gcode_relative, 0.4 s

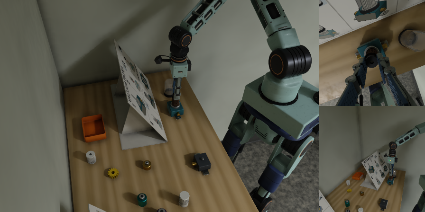R 274 -319 112, 1 -1 -100, -50 -87 0, 25. Camera 929 428 1001, -43 -57 -70, -80 60 1

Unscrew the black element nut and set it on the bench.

G91 G1 X0.0 Y0.0 Z0.0 A-0.1 B-0.1 C-0.5 S38.9
